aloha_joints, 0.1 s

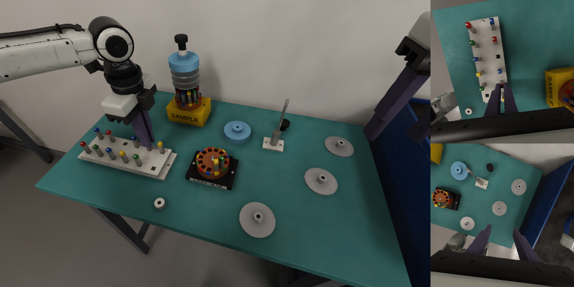R joints 113 57 -87 108 109 -107 54, 404 -269 228, 0 0 -100, 0 -100 0, 60. L joints 94 42 -96 93 93 -87 -51, 497 217 61, 0 0 -100, 98 -20 0, 9. Torso joints 346. Base. Head 5 49. Camera 148 6 463, 66 5 -75, 8 -100 0
[1.640, 0.738, -1.670, 1.625, 1.619, -1.521, -0.884, 0.07, 1.973, 0.987, -1.527, 1.880, 1.909, -1.863, 0.946, 0.47, 0.346, 0.000, 0.000, 0.000, 0.081, 0.849]

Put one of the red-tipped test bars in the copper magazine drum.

[1.676, 0.735, -1.645, 1.622, 1.648, -1.568, -0.884, 0.00, 1.973, 0.988, -1.527, 1.880, 1.909, -1.863, 0.946, 0.47, 0.346, 0.000, 0.000, 0.000, 0.081, 0.849]
